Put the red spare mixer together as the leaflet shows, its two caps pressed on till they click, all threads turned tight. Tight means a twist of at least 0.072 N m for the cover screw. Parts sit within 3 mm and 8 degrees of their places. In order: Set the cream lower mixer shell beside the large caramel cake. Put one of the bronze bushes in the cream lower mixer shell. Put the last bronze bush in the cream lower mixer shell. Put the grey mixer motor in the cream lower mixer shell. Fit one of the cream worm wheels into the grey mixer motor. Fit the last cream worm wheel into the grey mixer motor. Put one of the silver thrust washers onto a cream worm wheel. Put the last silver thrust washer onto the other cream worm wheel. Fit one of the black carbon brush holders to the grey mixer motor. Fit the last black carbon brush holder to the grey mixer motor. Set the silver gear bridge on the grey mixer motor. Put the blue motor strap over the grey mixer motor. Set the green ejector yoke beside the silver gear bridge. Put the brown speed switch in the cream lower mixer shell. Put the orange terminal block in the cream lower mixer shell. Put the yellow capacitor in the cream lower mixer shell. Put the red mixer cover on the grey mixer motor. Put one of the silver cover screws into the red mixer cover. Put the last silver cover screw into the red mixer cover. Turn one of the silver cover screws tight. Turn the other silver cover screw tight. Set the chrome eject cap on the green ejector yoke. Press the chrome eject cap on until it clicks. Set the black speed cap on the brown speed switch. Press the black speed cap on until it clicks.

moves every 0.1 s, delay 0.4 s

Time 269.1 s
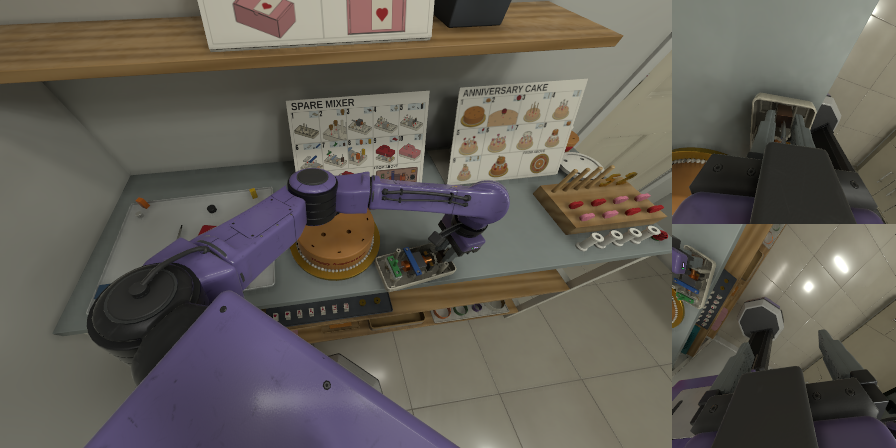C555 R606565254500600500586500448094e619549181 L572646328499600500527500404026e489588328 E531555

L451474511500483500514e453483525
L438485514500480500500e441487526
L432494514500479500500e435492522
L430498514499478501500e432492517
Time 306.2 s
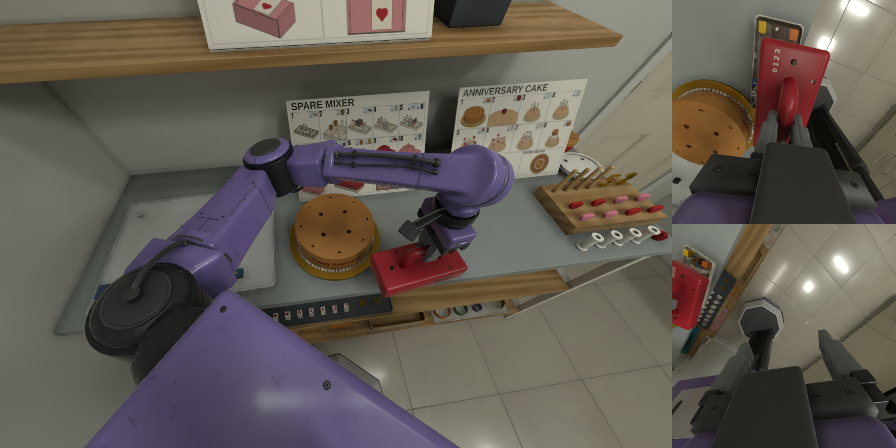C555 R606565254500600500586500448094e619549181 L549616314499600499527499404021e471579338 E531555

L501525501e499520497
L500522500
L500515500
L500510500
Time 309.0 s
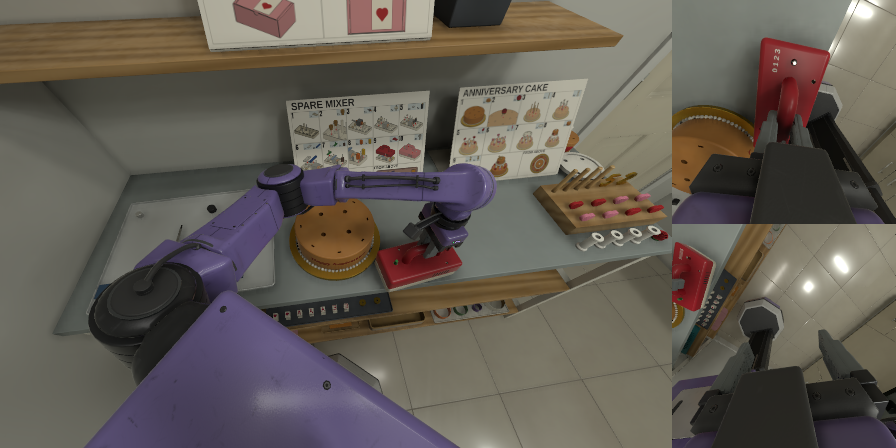C555 R606565254500600500586500448094e619549181 L555631323499600500527500404021e473591335 E531555

L500499500
L500494500
L500487500
L500480500
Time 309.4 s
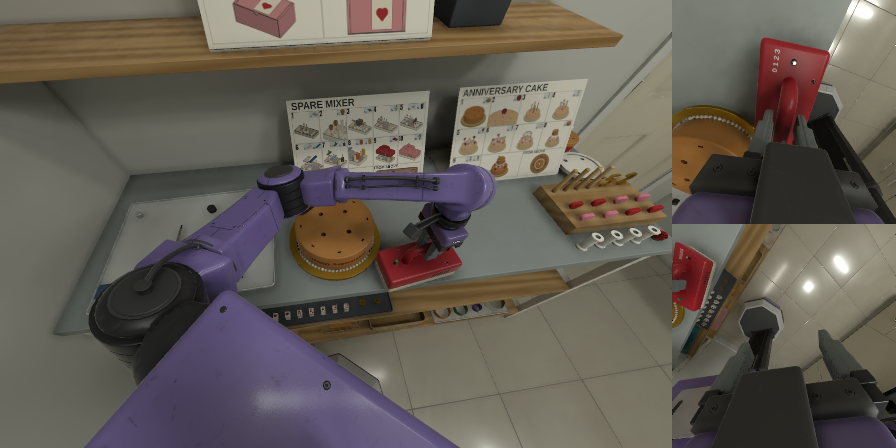C555 R606565254500600500586500448094e619549181 L555631323499600500527500404029e473592335 E531555

L498475500
L489472502e491481507
L477471504e479482510
L459479508e463489512
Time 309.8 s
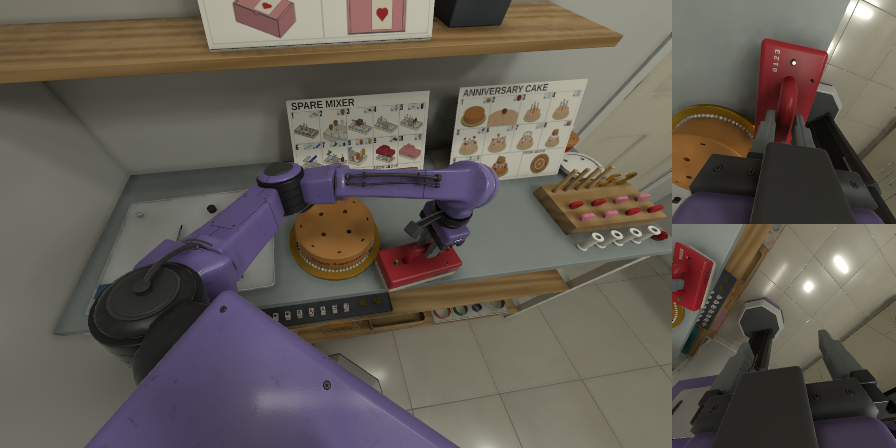C555 R606565254500600500586500448094e619549181 L555629323499600500527500404026e474590335 E531555

L445488510500500500514e448495512
L435496512e436499510
L431499512e432501505
L430500512e429500500
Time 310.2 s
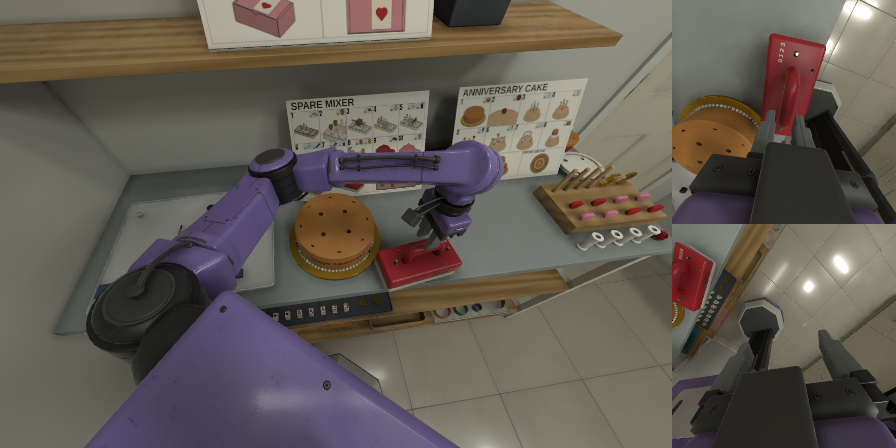C555 R606565254500600500586500448094e619549181 L552621323500600500527500404026e471584338 E531555

L430500512e428500494
L430501512e427499488
L430501512e428496482
L430501512e427495475
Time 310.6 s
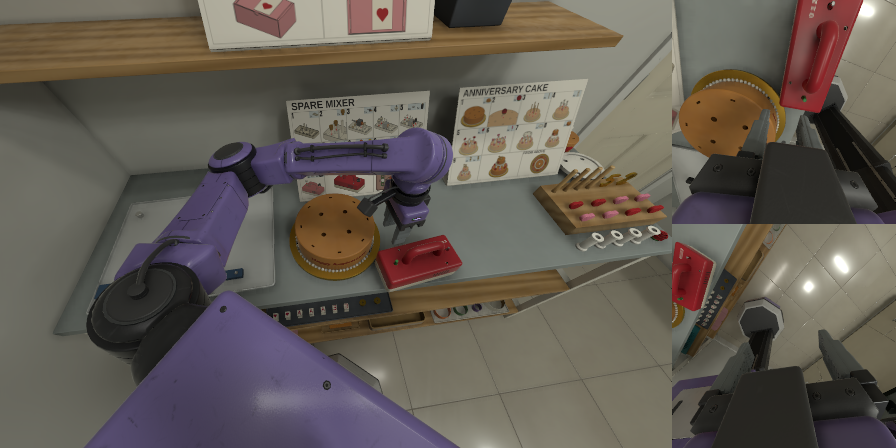C555 R606566254500600500586500449094e619549181 L533618327500600500527500404040e452583341 E531555

L429500512500499501500e428490468
L430500512e429485461
L430500512e432479454
L430500512
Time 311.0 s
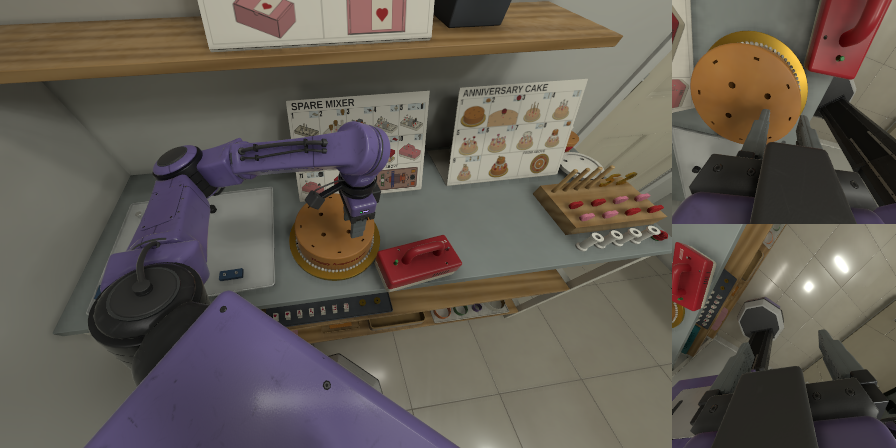C555 R606565254500600500586500448094e619549181 L507618332501600500527500404040e428583338 E531555

L430500513
L430500513
L430500512
L430500512e469468435
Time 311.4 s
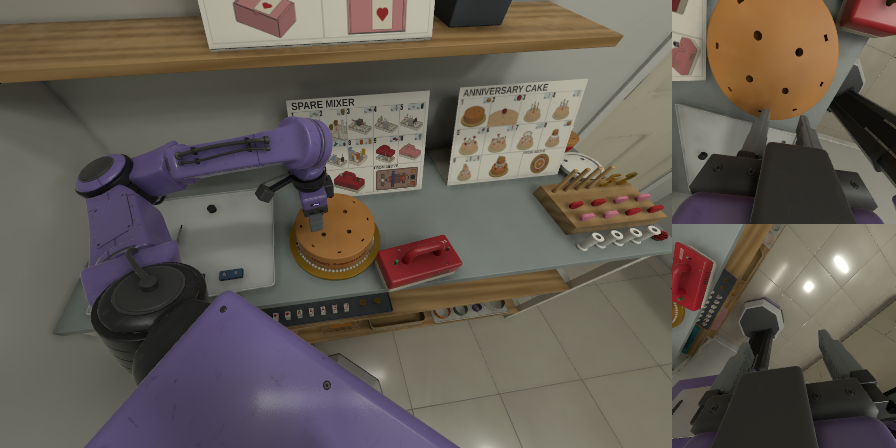C555 R606565254500600500586500448094e619549181 L484618336501600501528500404040e405579326 E531555

L431500512e476474438
L434500512
L440501511500499500500
L452506508
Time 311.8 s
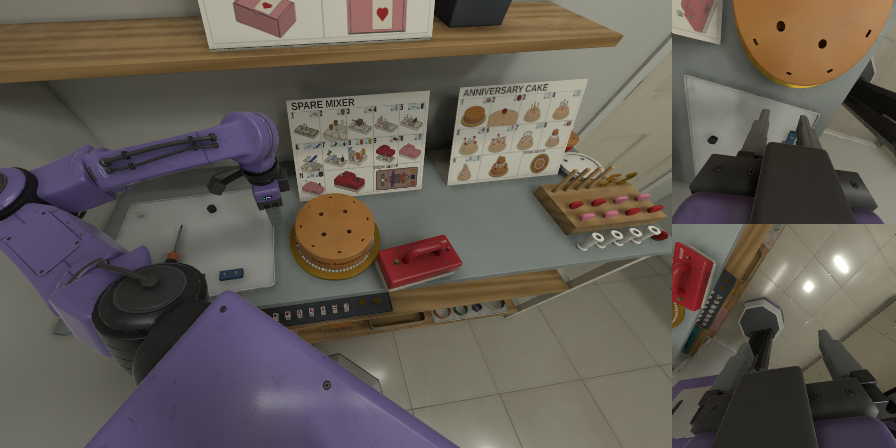C555 R606565254500600500586500448094e619549181 L464618339500600500528500404040e387568305 E531555

L466510506
L481509503
hold
L498502500
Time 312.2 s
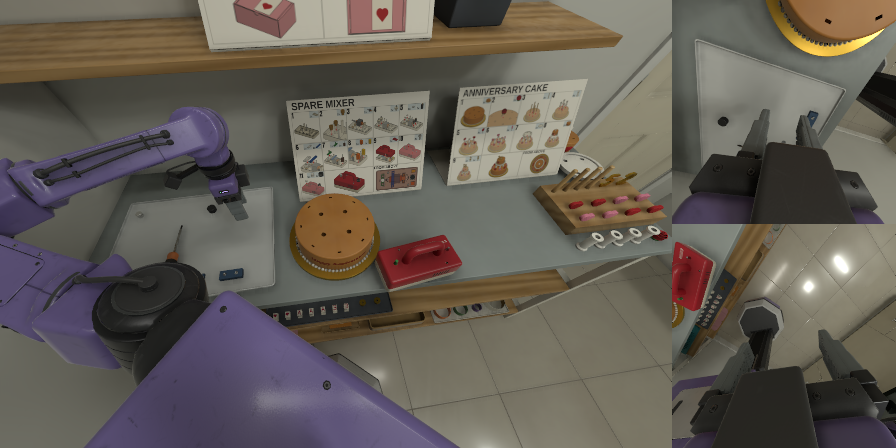C555 R606565254500600500586500449094e619549181 L441618343500600500528500404040e380561286 E531555

hold
hold
B495500505
B483500518
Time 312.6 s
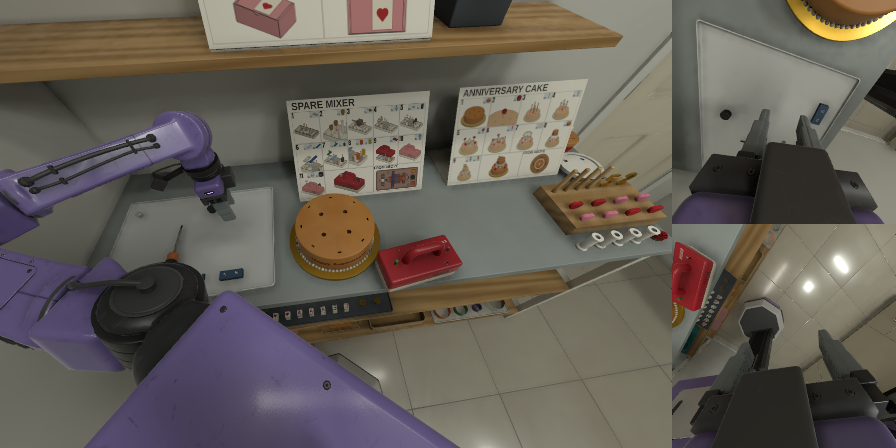C555 R606565254500600500586500448094e619549181 L433621345500600500529500404040e379561280 E531555

B469499530
R495497496 L495499496 B461499531
B463500525
B476501514
R505503502 L505500503 B490501497
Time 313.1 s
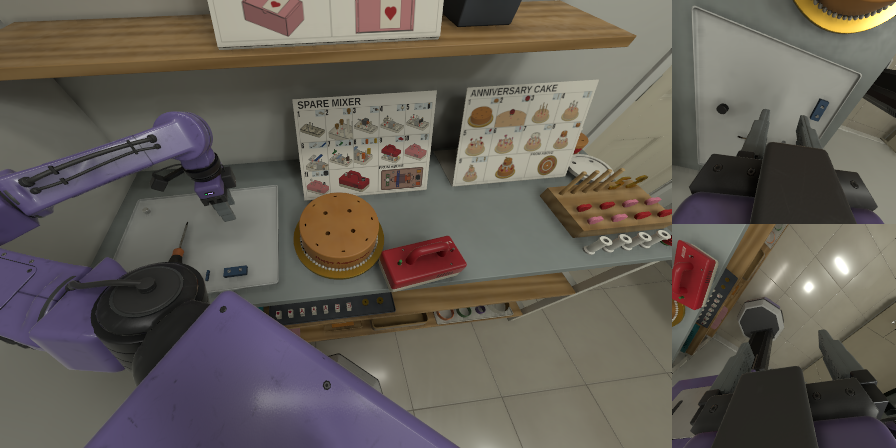C555 R606566254500600500586500449094e618549179 L432621344500600500529500404040e377560279 E531555

B495501482
B490501469
L500500499 B483502455
R495496491 L497498494 B477502440
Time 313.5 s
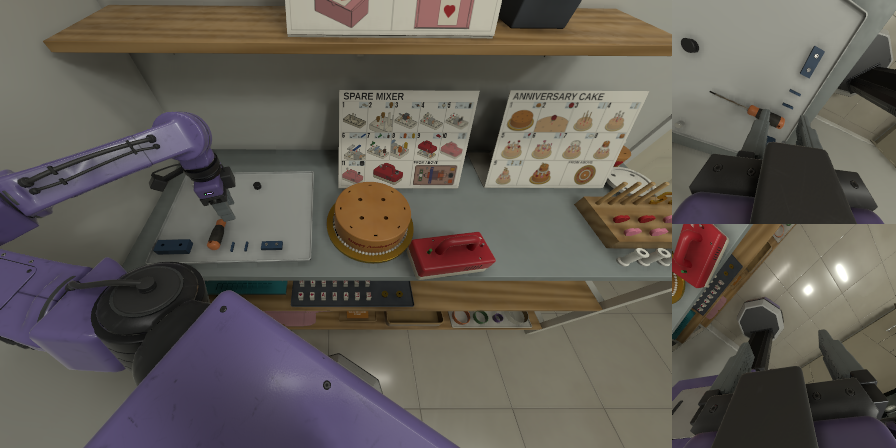C554 R606565255501600501586500448094e622549183 L433621346501600501529501404040e381561282 E531555

L498497494500501500500 B473503430
L501499500 B472503426
L502501503 B473503428
L501501503500500500500 B476503436
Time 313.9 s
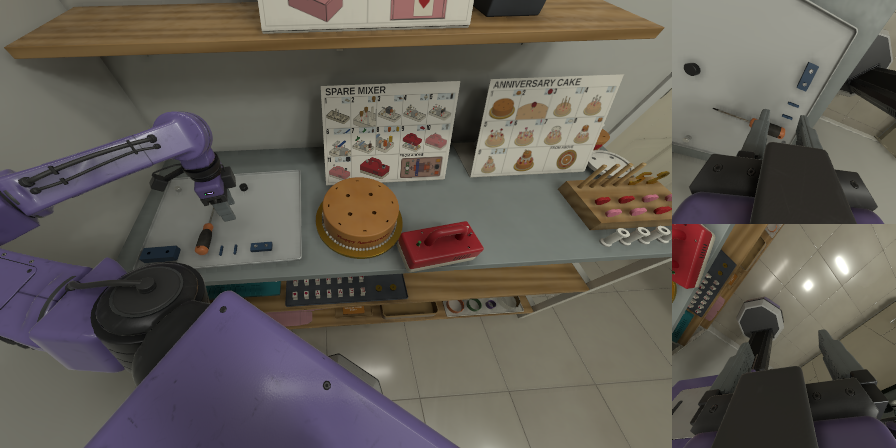C555 R606566254500600499586500449094e618549179 L432621344500600500529500404040e378560278 E531555

B480503448
L499500499 B486502464
L499500500 B492502483
R500501504 L499501502
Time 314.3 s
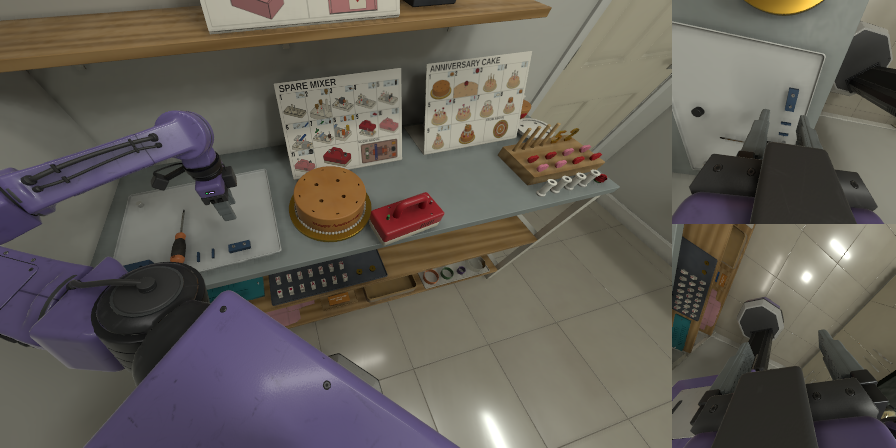C555 R606566254500600500586500448094e617549177 L433621345500600500528500404040e380561284 E531555

L499502502
R500500503
hold
hold
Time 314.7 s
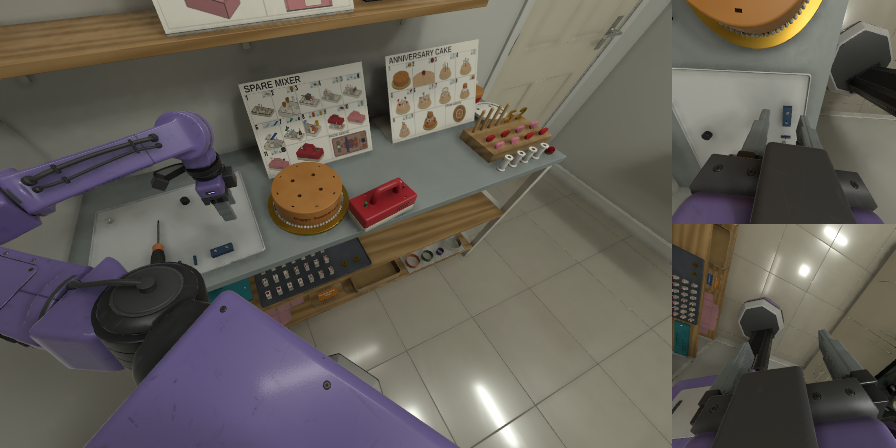C555 R606565254500600501586500448094e619549181 L433621345500600500528500404040e379561282 E531555

R500500499
hold
hold
hold
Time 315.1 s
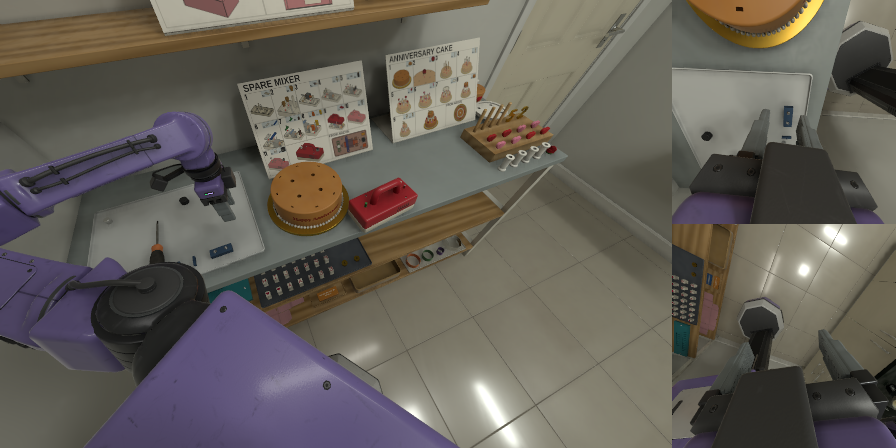C555 R606565254500600500586500449094e619549180 L433621345500600500528500404040e379561280 E531555

hold
L500501499500500500493 B500500500
L498510498500499500500
L494521495
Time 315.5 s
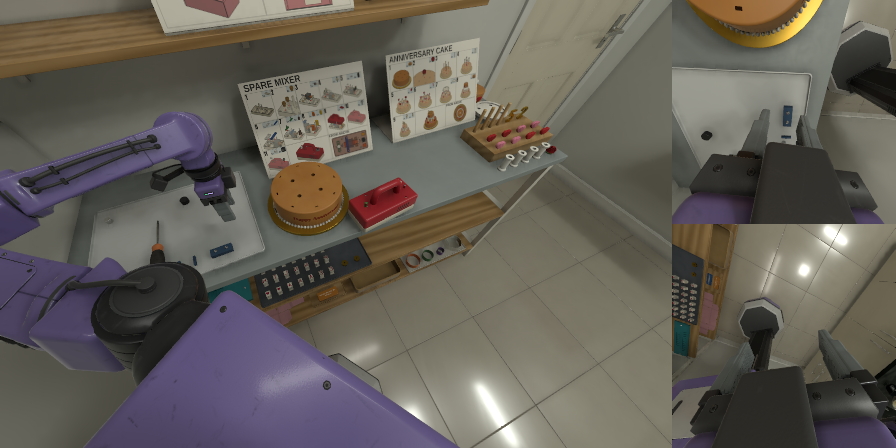C555 R606565254500600500586500449094e619549181 L433621345500600500528500404040e379561280 E531555

L483529487500497500500
L473533479500496500500
L470539476500496500500
L474544479500496500500
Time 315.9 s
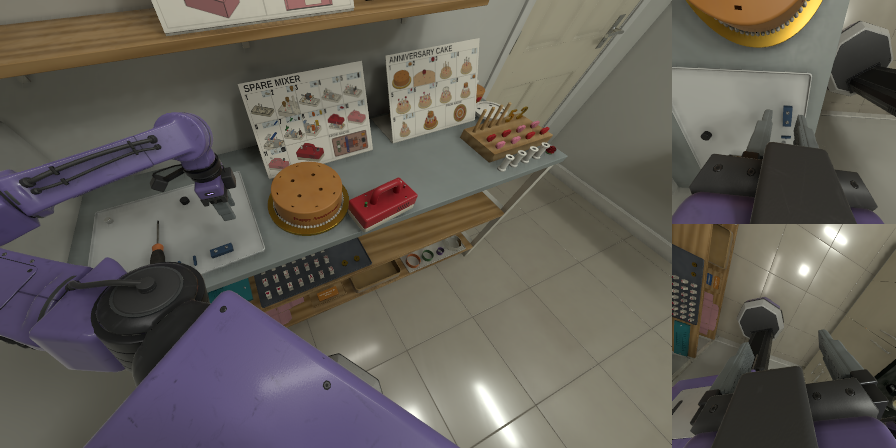C555 R606565254500600500586500449094e619549181 L432622345500600500529500404033e379561280 E531555

L483543486
L491536493
L497523497
L499511499
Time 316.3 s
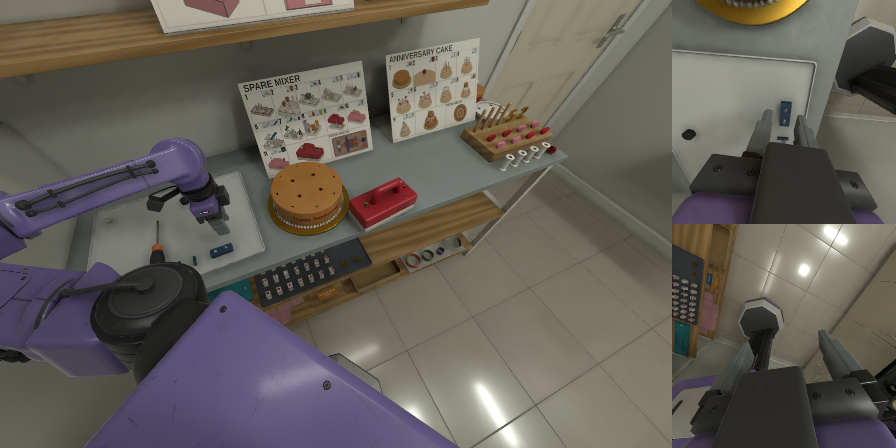C555 R606565254500600500586500448094e619549181 L427631340500600500532500405033e378561272 E531555

hold
hold
L500500500
hold
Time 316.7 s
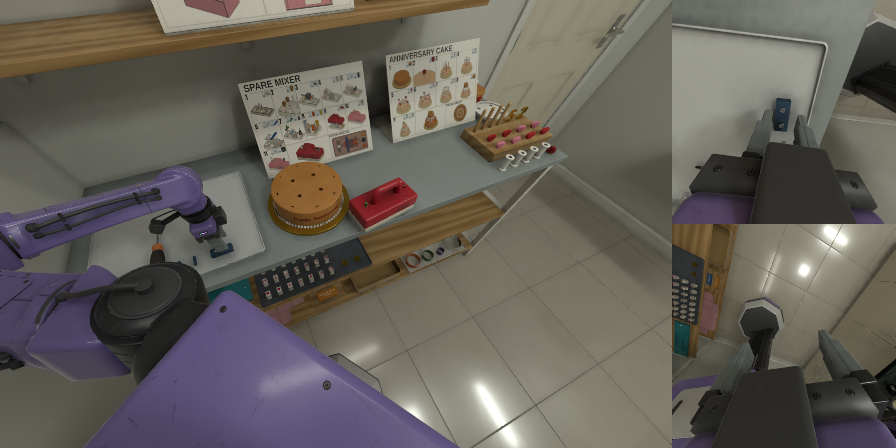C555 R606565254500600500586500448094e619549181 L421645335500600500534500406033e378562270 E531555

L500503501500500500488
L500508501
L501513501
L501515501
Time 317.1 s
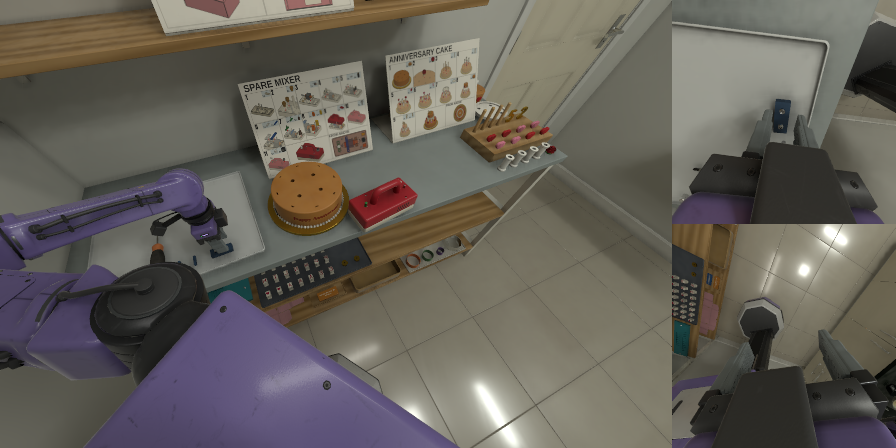C555 R606565254500600500586500448094e619549181 L421646336500600500534500406033e378562270 E531555

L501514501
hold
hold
hold
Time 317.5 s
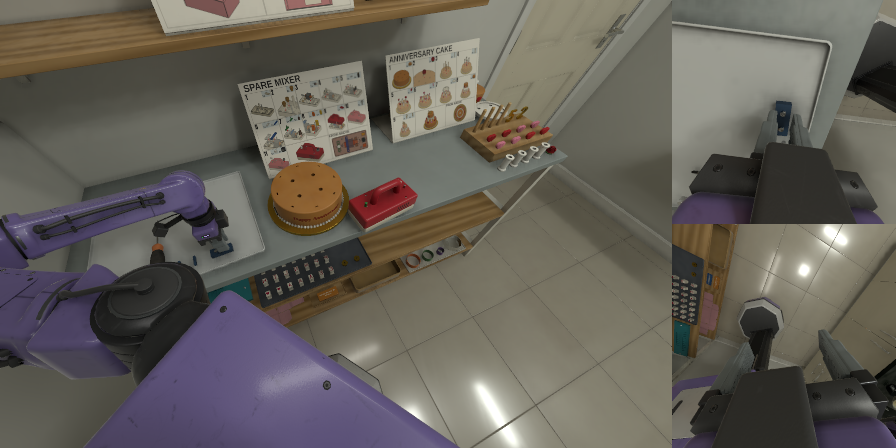C555 R606565254500600500586500448094e619549181 L421648336500600500534500406021e378562271 E531555

L500500500500499500479
hold
hold
hold
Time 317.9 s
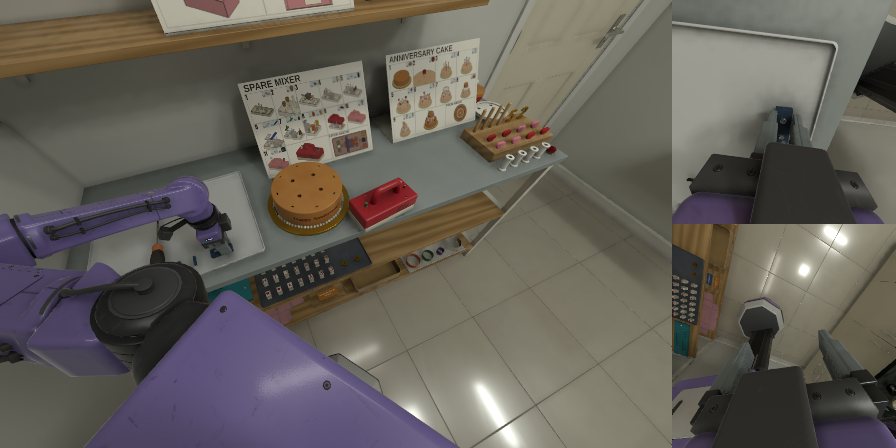C555 R606565254500600500586500448094e619549181 L421652336500600500534500406021e378563273 E531555

hold
hold
L500492500
L501483500
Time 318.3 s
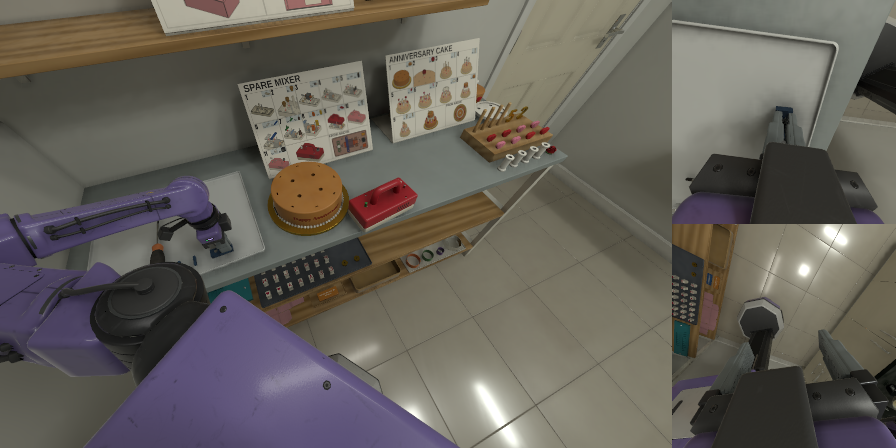C555 R606565254500600500586500448094e619549181 L421652336500600500535500406008e378563273 E531555

L502469501
L505457501500499500500
L513448503500493500500
L523443506500487500500
L536447510500482500500
L548454514500480500500
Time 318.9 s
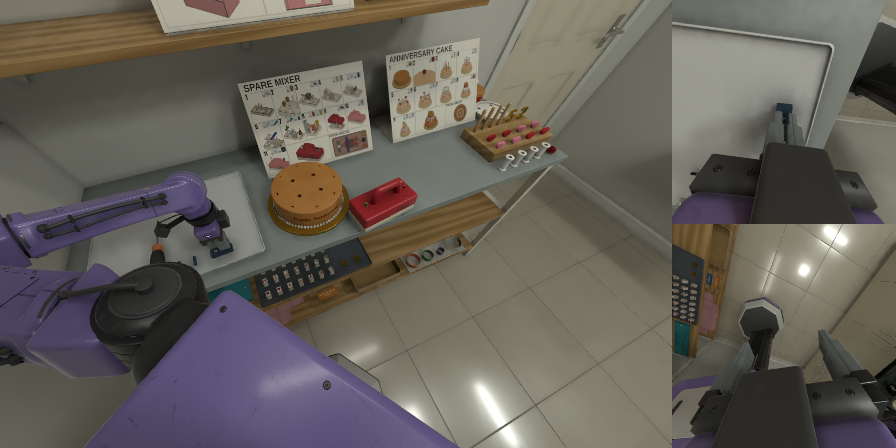C555 R606565254500600500586500448094e619549181 L421647336500600500535500406008e378562271 E531555

L558466516499479500500
L564477518499479499500
L567487519500479499500
L569494519500479499500
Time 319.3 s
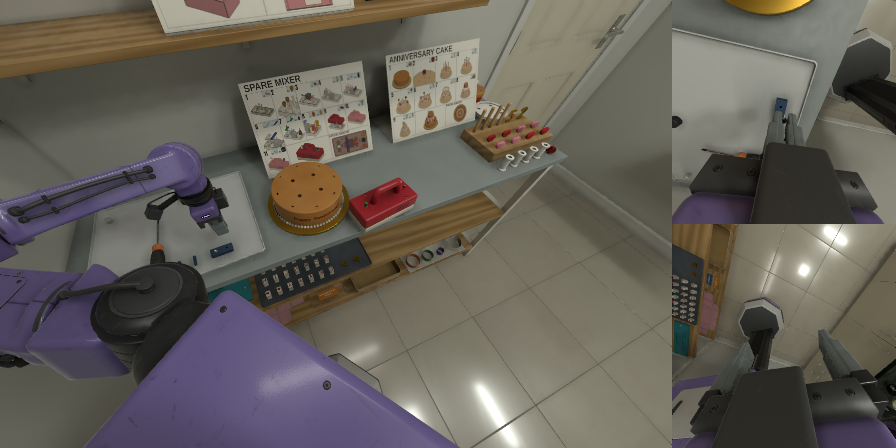C555 R606565254500600500586500448094e619549181 L428629338500600501546501411008e378559272 E531555

L569497518500479499500
L570499519501478499500
L570499519501478500500
L570500519501478500500
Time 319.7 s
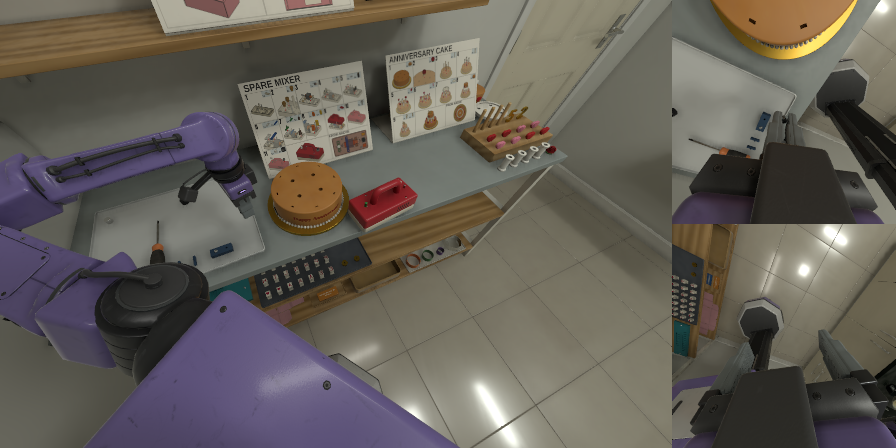C555 R606565254500600500586500448094e619549181 L447620344499600500566500425008e382561292 E531555

L569500518501479500500
L569500518501479500500
L569500518501479500500
L569499519501479500500
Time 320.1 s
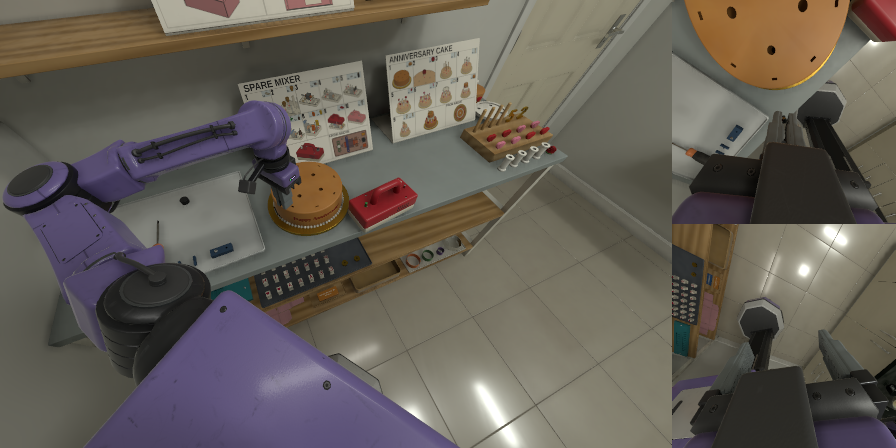C555 R606565254500600500586500448094e619549181 L470619350500600499582500443008e395575316 E531555

L569499519501479499500
L568500520501479499500e567498520
L568500520501479499500e567498514
L568500520501479499500e569497509
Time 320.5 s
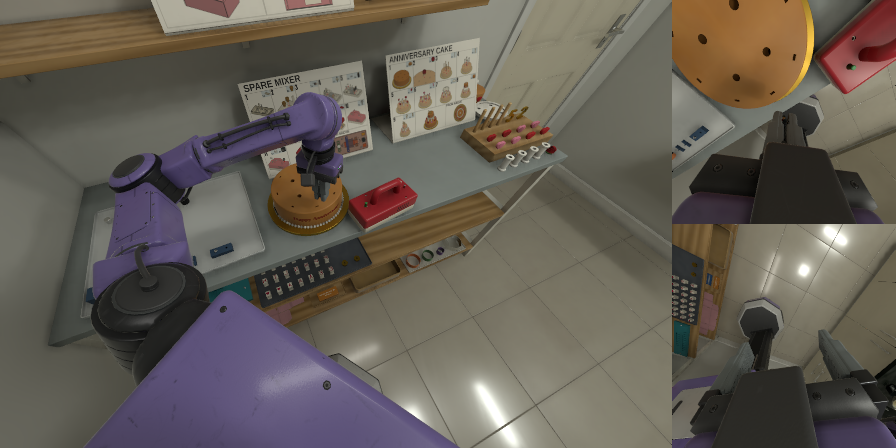C555 R606565254500600500586500448094e619549181 L493619356499600499593500464008e416583332 E531555

L568500519501478499500e572495504
L568500519501478500500e572493497
L565500519501479500500e571491491
L560501518501481499500e567491486
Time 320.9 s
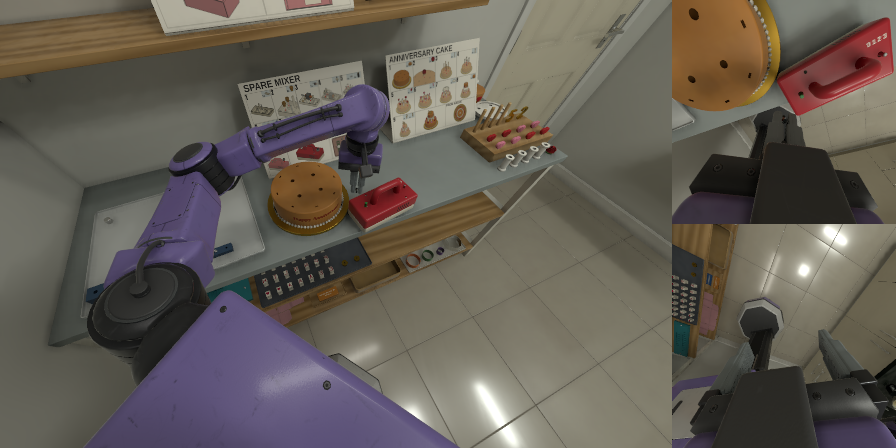C555 R606565254500600500586500448094e619549181 L513619362499600499599500485008e438582340 E531555

L547506514502485499500
L532510511502489499500
L517509507
hold
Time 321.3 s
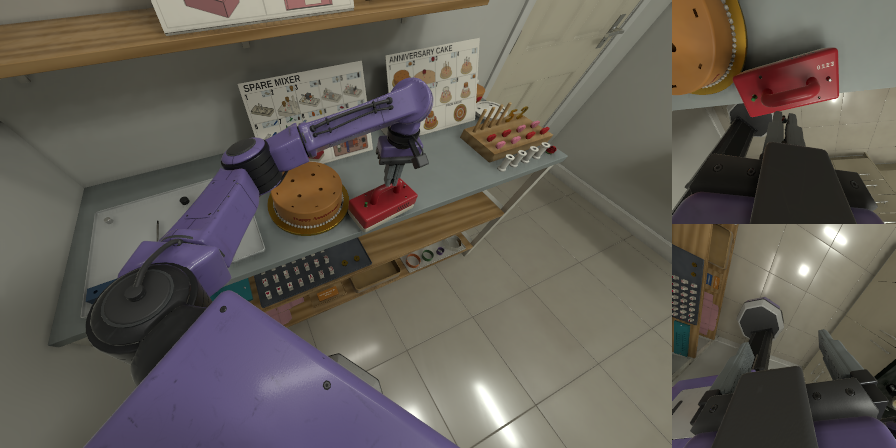C555 R606565254500600500586500448094e619549181 L539619369499600498599501512008e463580340 E531555

L501502503
hold
hold
hold
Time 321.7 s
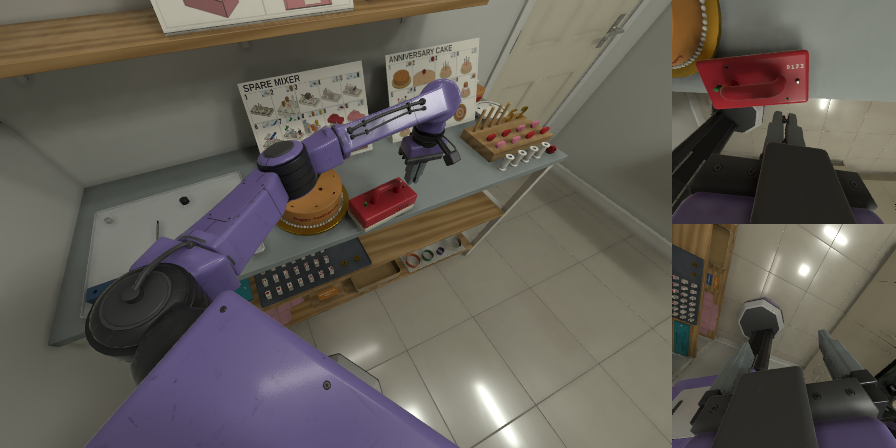C555 R606565254500600500586500448094e619549181 L552622372500600499596501526008e478579336 E531555

L500510501
L500520501
L500528501
L500530501
L500527501e501514498
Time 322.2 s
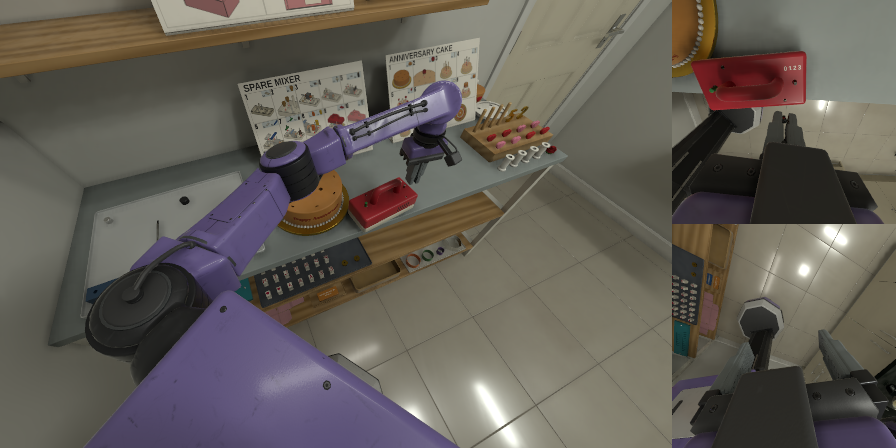C555 R606565254500600500586500448094e619549181 L553622373500600500596500527008e478579335 E531555

L500522500e501513498
L500514500
L500509500
L500506500
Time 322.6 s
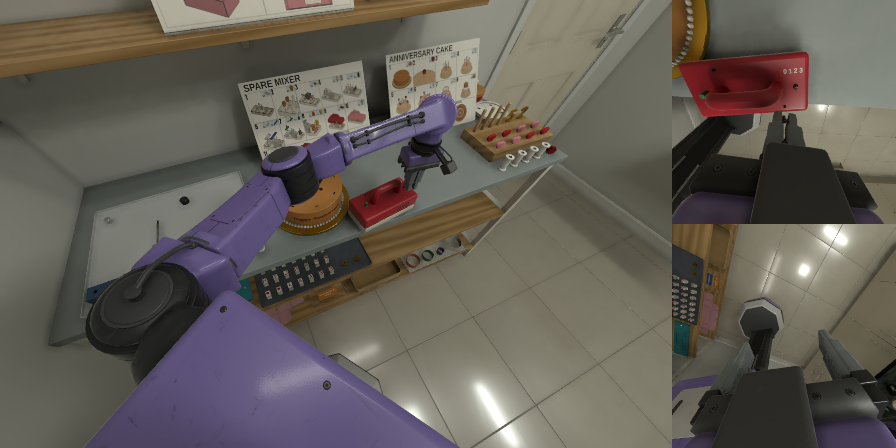C555 R606565254500600500586500448094e619549181 L553630373500600500596500527008e478581335 E531555

L500505500
L500504500
L500503500
hold
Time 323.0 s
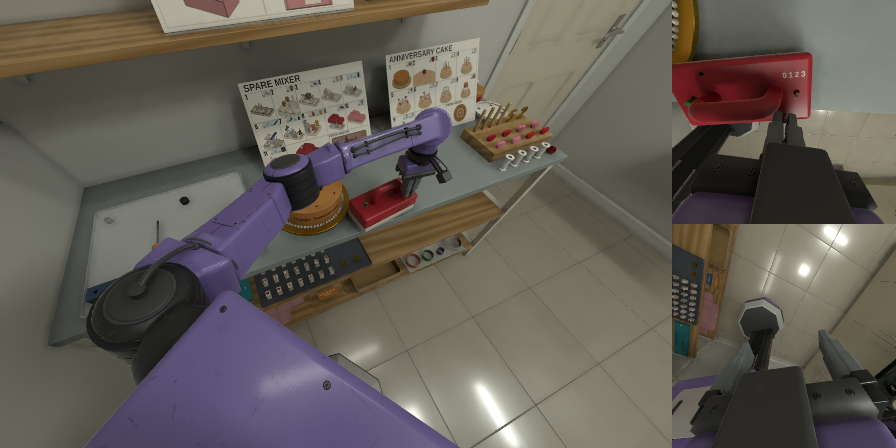C555 R606565254500600500586500449094e619549181 L553636373500600500596500527008e479585334 E531555

hold
hold
L500501500
L500502500
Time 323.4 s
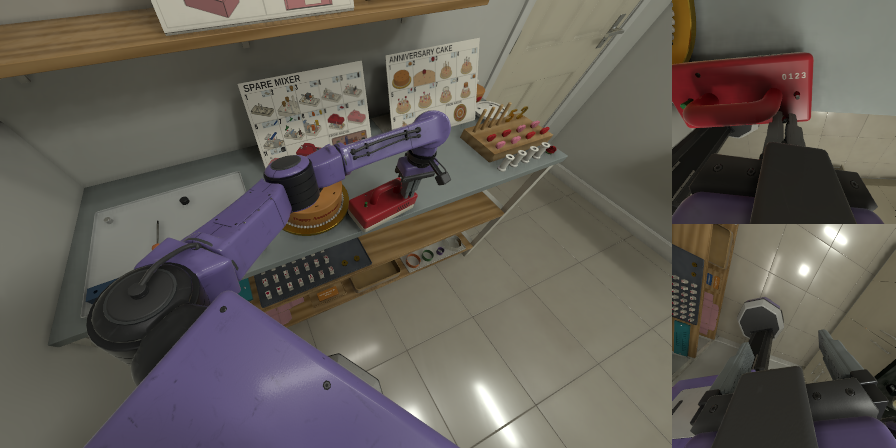C555 R606565254500600500586500448094e619549181 L553637373500600500596500527008e479585334 E531555

L500503500
L500503500
hold
L500501500
hold
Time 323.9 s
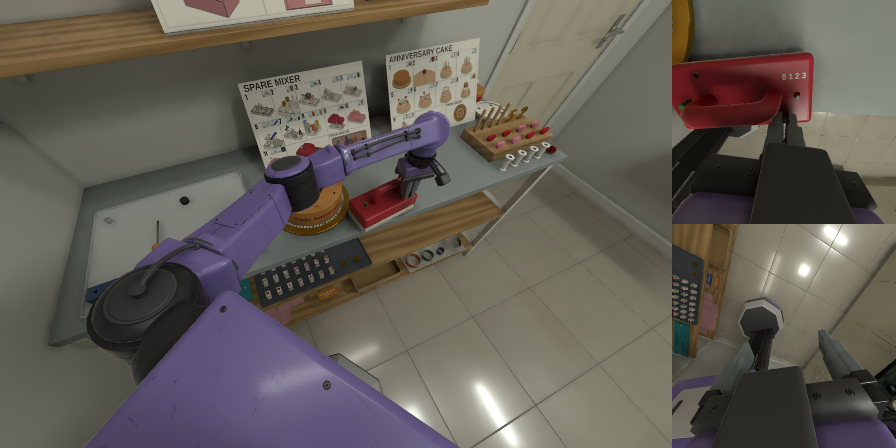C555 R606565254500600500586500448094e619549181 L553638373500600500596500527008e479586334 E531555

hold
L500501500500522500500
L500501500500545500500e501506498
L500501500500562500500
L500501500500568500500
L500501500500570500500e501505498
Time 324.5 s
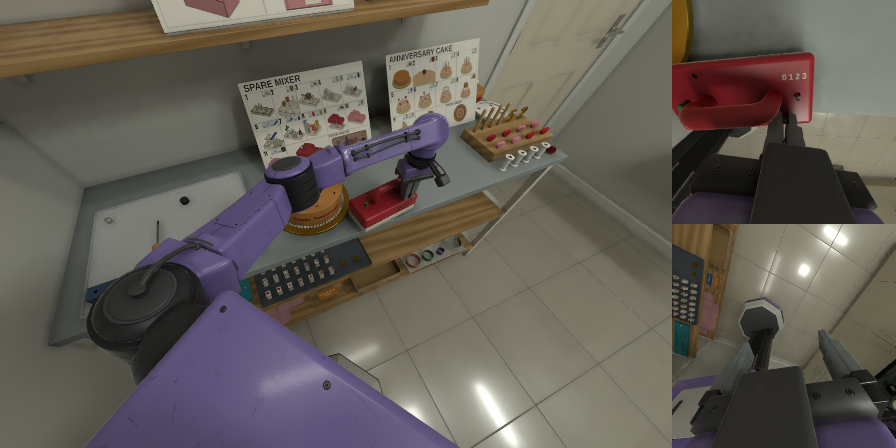C555 R606565254500600500586500448094e619549181 L553639374500600500596500527008e479586334 E531555

L500501500500570500500
L500501500500570500500e501506498
L500501500500570500500
L500501500500570500500e501506498
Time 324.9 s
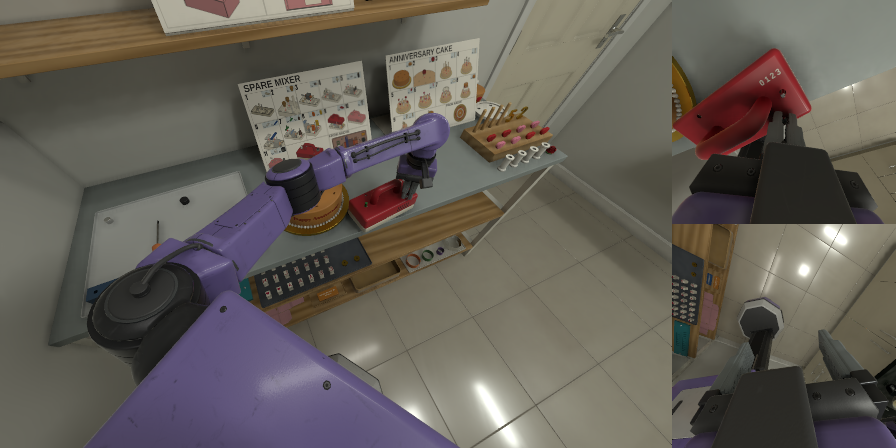C555 R606565254500600500586500448094e619549181 L553639374500600500598500479008e479587334 E531555

L500501500500571500500
L500501500500571500500e502505498
L500501500500571500500
L500501500500570500500e502505498
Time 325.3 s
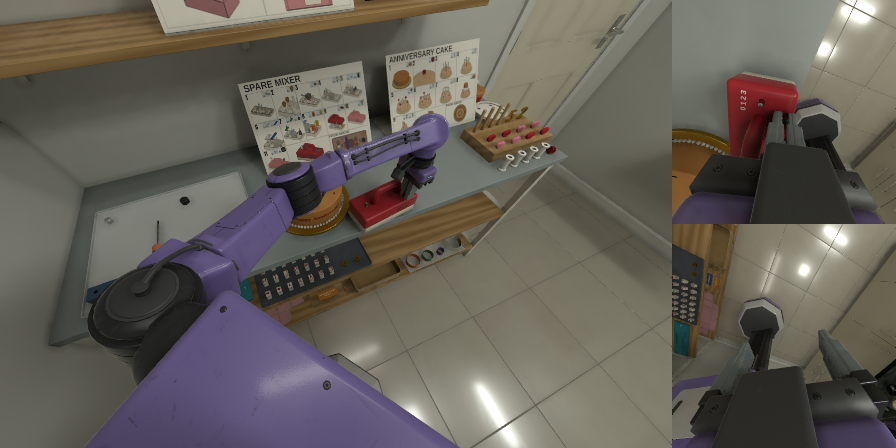C555 R606566254500600500586500449094e619549181 L553639374500600500543500410008e479589333 E531555

L500501500500570500500
L500501500500570500500e500506497
L500501500500570500500
L500501500500571500500e500506497
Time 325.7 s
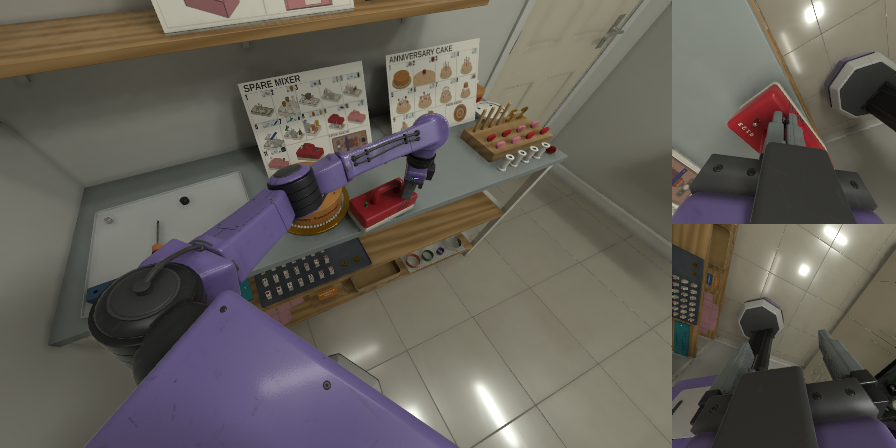C555 R606565254500600500586500448094e619549181 L553639374500600500464500407008e480590333 E531555

L500501499500571500500
L500501499500571500500e501505498
L500501499500570500500
L500501499500570500500e501504498
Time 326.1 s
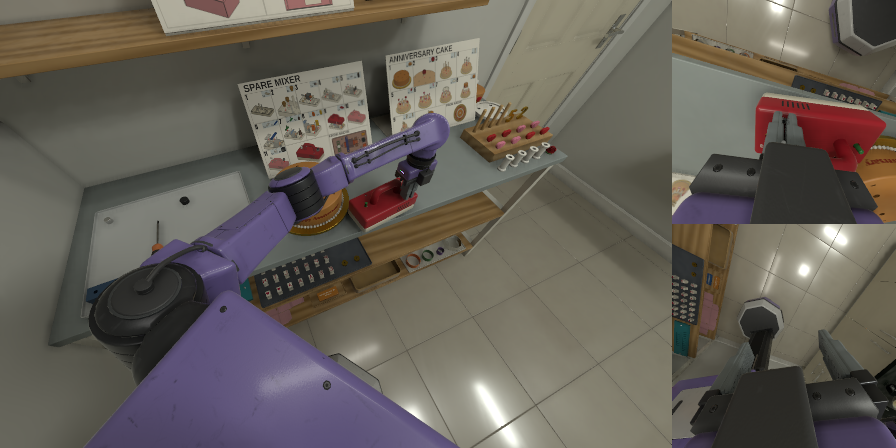C555 R606565254500600500586500448094e619549181 L553639374500600500408500461008e480591332 E531555

L500501500500570500500
L500501500499571500500e501503497
L500501500499567500500
L500501500500548500500
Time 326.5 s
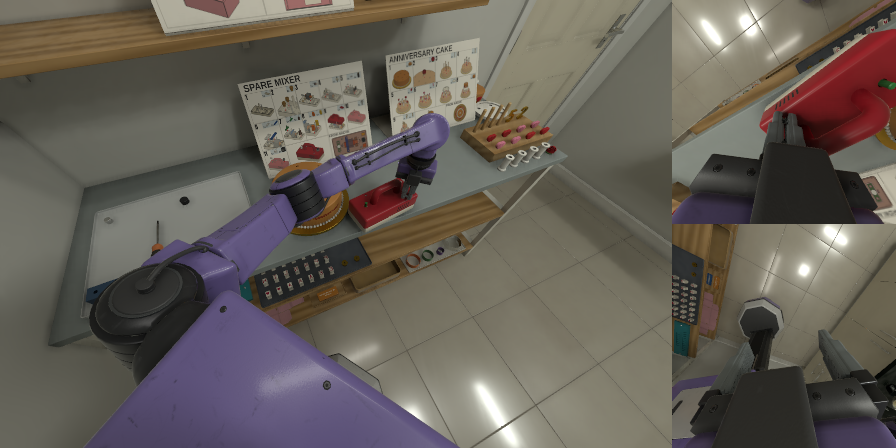C555 R606565254500600500586500448094e619549181 L553639373500600500405500531008e481592332 E531555

L500501500500526500500
hold
hold
hold
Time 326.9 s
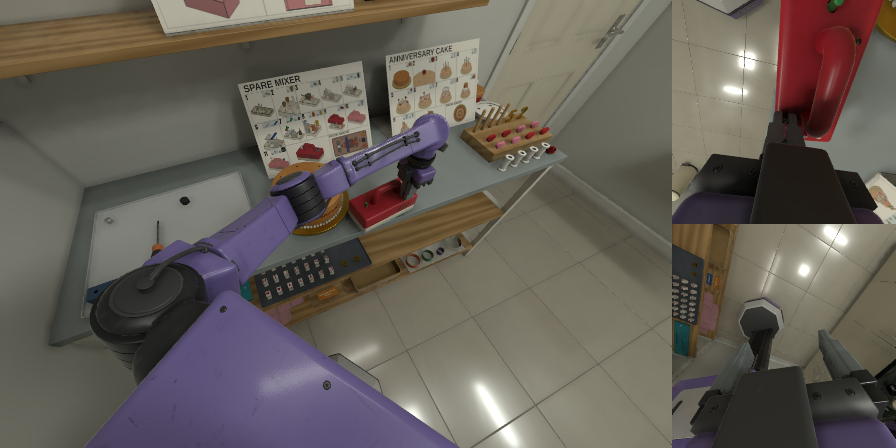C555 R606566254500600500586500449094e619549181 L553639374500600500466500594008e481593331 E531555

hold
L499501500500500500510
L499501500500499500506
hold
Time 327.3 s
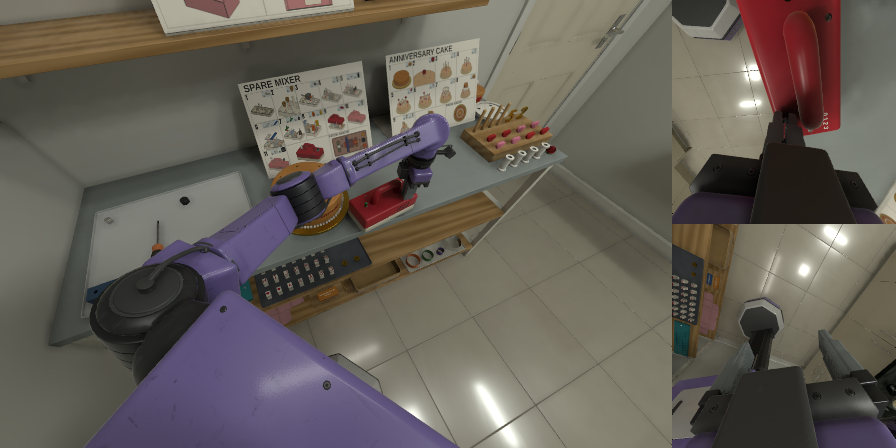C555 R606566254500600500586500448094e619549181 L553639374500600500488500599008e481593332 E531555

hold
L500493500
L500481500
L500466500
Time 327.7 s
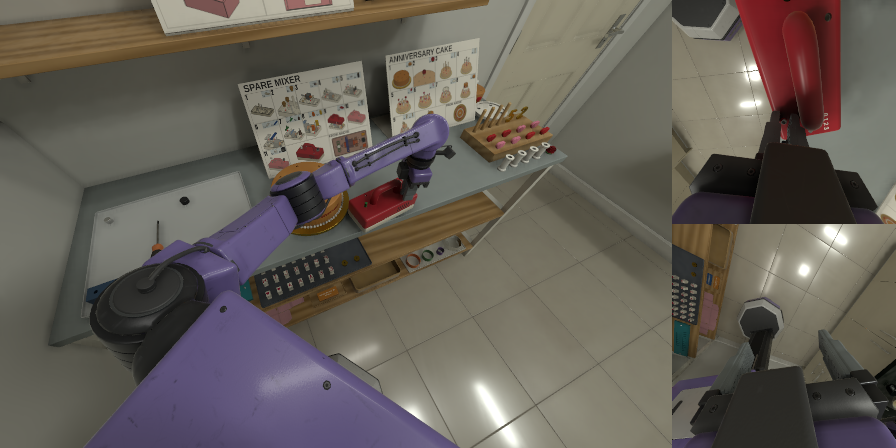C555 R606566254500600500586500448094e619549181 L553639373500600500488500599014e481593331 E531555

L500454500
L492456497500497500500
L476468493500492500500
L458483489500486500500
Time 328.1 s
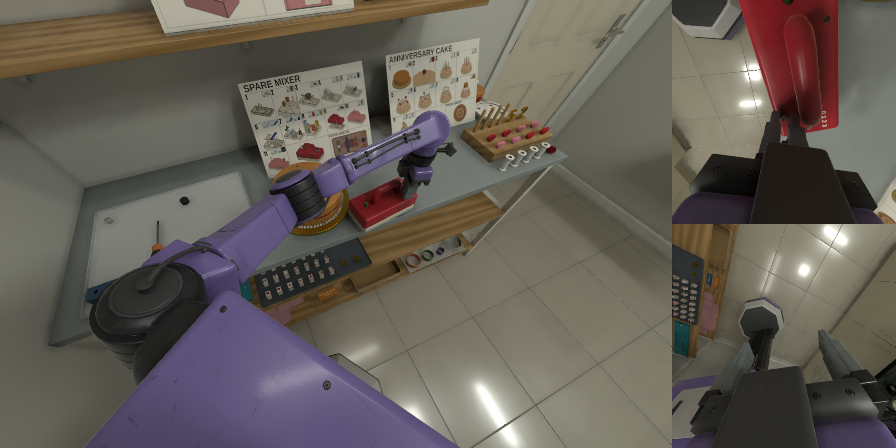C555 R606566254500600500586500448094e619549181 L553636373500600500488500599014e481592332 E531555

L444494485499481500500
L435500482499477500519e427507514
L432501479499476500500e424504508
L431502478499476501500e425500502
